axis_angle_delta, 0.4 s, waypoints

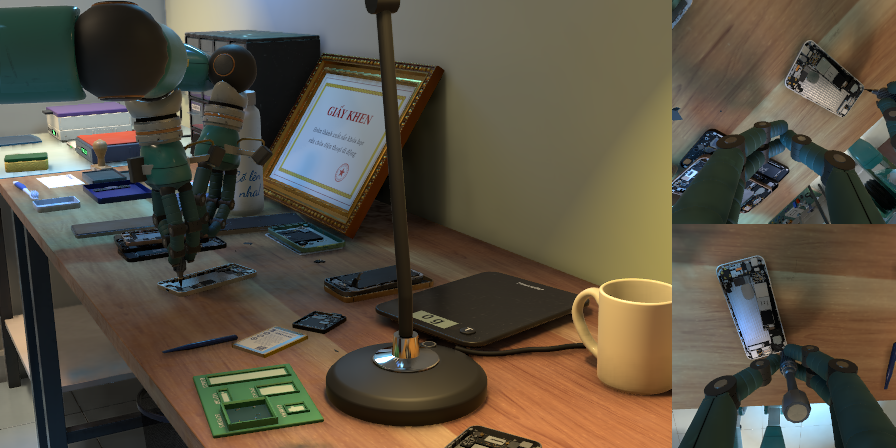R 502 -108 60, 7 -8 -99, 8 -99 8, 4, tips 0 -11 145, 12 8 146, -12 12 145. L 581 20 57, -28 -12 -95, -70 -65 29, 0, tips 0 4 145, 12 -4 146, -12 -5 146. Base. Camera 172 -1256 391, 43 87 -25, 90 -45 -2

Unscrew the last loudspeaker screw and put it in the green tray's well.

right position: 0.0 0.0 -0.1; gripper: 0.0; thumb: 0.0 1.7 -0.9; index: 0.0 -0.8 -0.4; middle: 0.0 -1.9 -0.9
left position: 0.0 0.0 0.0; thumb: 0.0 -0.2 -0.1; index: 0.0 0.1 -0.1; middle: 0.0 0.1 0.0
base: 0.0 0.0 0.0
